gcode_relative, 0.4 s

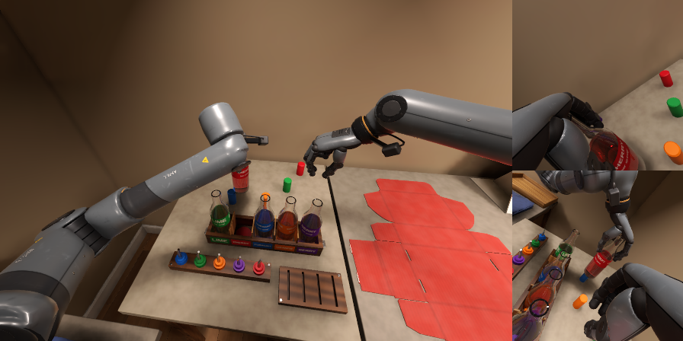R 556 -108 242, 0 6 -100, 26 96 6, 16, tips 17 31 124, 25 64 125, 6 63 125, -13 40 67. L 604 124 218, 7 0 -100, -99 -10 -7, 47, tips 16 -14 123, 26 -78 125, 6 -78 125, -14 -42 57. Base. Head 8 41. Camera 135 11 599, 75 10 -66, 13 -99 0

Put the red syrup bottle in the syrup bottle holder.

T1 G91 G1 X0.0 Y0.0 Z0.0 A0.0 B0.0 C0.0 S16.6
T2 G91 G1 X-83.3 Y-19.2 Z13.7 A-0.1 B0.3 C-3.6 S32.7
